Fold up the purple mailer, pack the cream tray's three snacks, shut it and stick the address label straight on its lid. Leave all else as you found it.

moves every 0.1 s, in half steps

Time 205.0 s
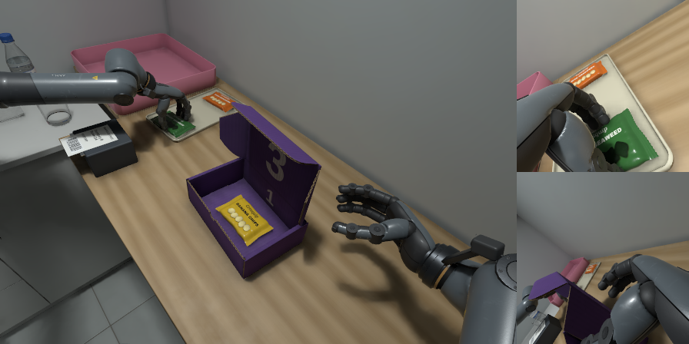C545 R546596327406515532534514593067t517505624i527588625m506589625r484589621e526592219 L450634438510599496437503422060t516496623i526421625m506417625r484420622e350585377

L511504514t501495500i501490500
L511506514t500501500i501488499m500493499r499490499
L511510514i501492499m500493500r500495500
L510512513t500502500i500497500m500495500
L508510511i500501500m500499500
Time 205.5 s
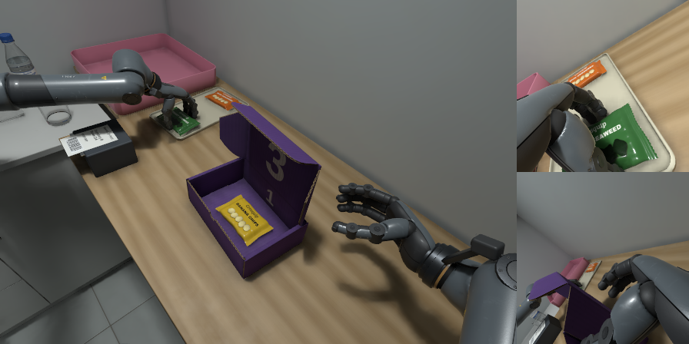C545 R546596327406515532534514593067t517505624i527588625m506589625r484589621e526592219 L452636441510599495437503422073t517498623i528409625m506408625r483409621e354587378

L506506509m500502500
hold
hold
Lt500495500i500505500m500503500r500504500
Lt500489500i499510500m500509500r501509500
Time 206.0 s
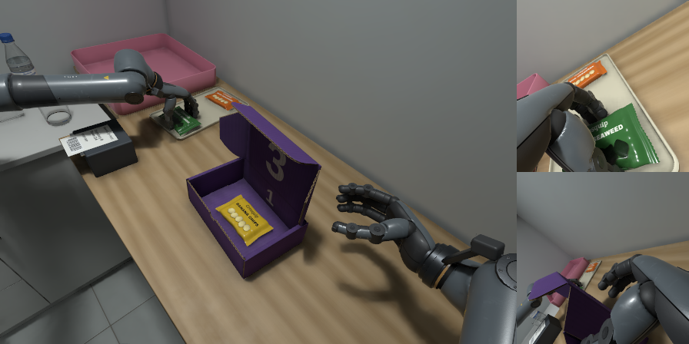C545 R546596327406515532534514593067t517505624i527588625m506589625r484589621e526592219 L453636442510599496437503422069t517498623i527413624m506411625r484410621e355588379

Lt500486500i499513500m500512500r501512500
Lt500499500i499512500m500512500r501508500
Lt500497501i500501500m500505500r500501500
L500510500t500490501i500501500m500500499r500501500
Lt500484501i500503500m500501499r500501500
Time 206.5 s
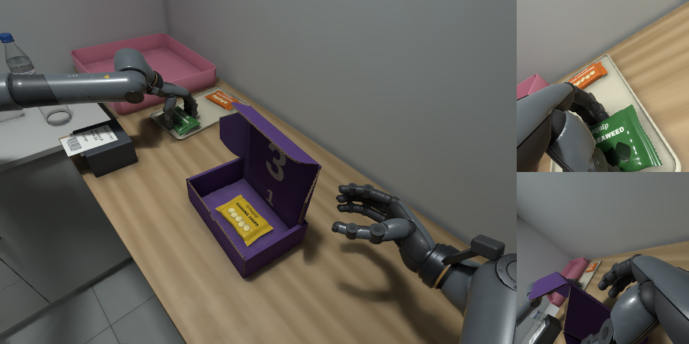C545 R546596327406515532534514593067t517505624i527588625m506589625r484589621e526592219 L453635442510599495437503422066t517500623i527419625m506417625r484413621e355587379

Lt500482500i500505499
hold
Li500505500r500502500
hold
L500508503r500502500
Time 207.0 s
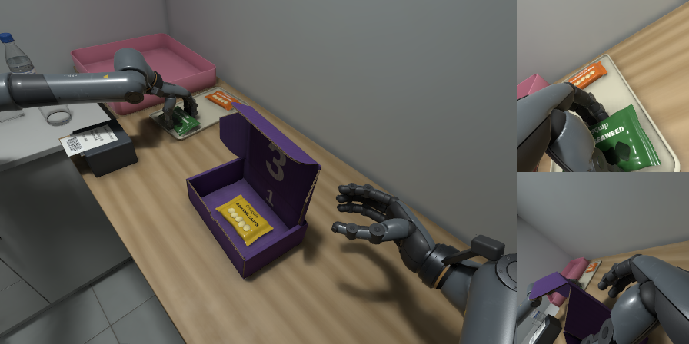C545 R545596327406515532534514593067t517505624i527588625m506589625r484589621e526592220 L453635442510599495437503422064t517498623i527419625m506416625r484413621e355587379

hold
hold
hold
hold
L501502501r500501500
L501496501t500489501i500501500m500500499r500499500
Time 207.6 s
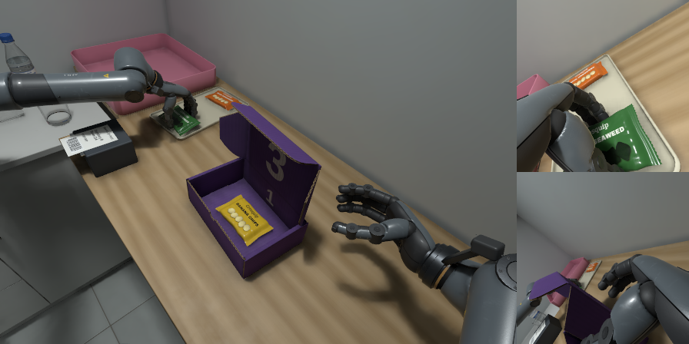C545 R546596327406515532534514593067t517505624i527588625m506589625r484589621e526592219 L453635442510599495437503422064t516497623i527419625m506416625r484412621e355587379

L501496504t500497501i501494500m500495500r500497500
L501496504t500501500i501490500m500492500r500496500
Lt500502500i501491500m500493500r500496500
L501500501m500496500
L501506501m500499500r500499500
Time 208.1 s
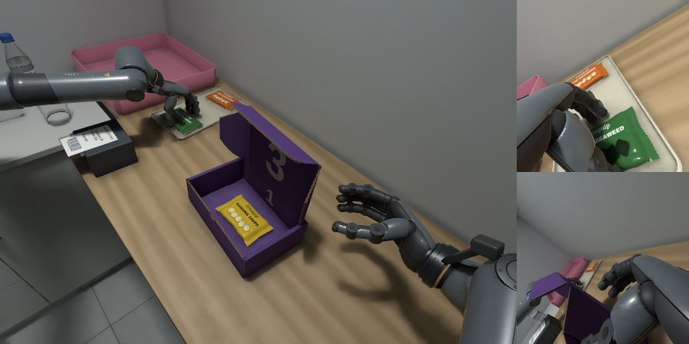C545 R546596327406515532534514593067t517505624i527588625m506589625r484589621e526592219 L454634442510599496437503422075t516499623i528408625m506407624r483407621e355587379

L500512500t500496500i500502500m500503500r500503500
L500512500t500490500i499508500m500509500r501509500
Lt500488500i499511500m500512500r501512500
Lt500487500i499511500m500512500r501512500
Lt500499500i499511500m500505500r501512500
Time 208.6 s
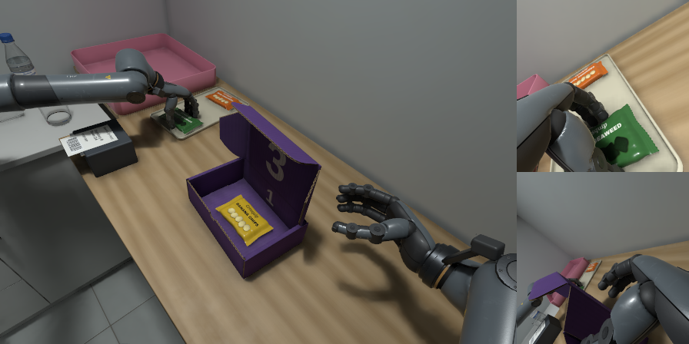C545 R546596327406515532534514593067t517505624i527588625m506589625r484589621e526592219 L454636443510599496437503422067t517498623i527416625m506414625r484415621e356588379

L500504500t500497501i500499500m500500499r500500499
L500504500t500490501i500500499m500501500r500501500
Lt500485501i500502500m500502500
Lt500484500i500505500r500502500
L501504501t500485500r500501500
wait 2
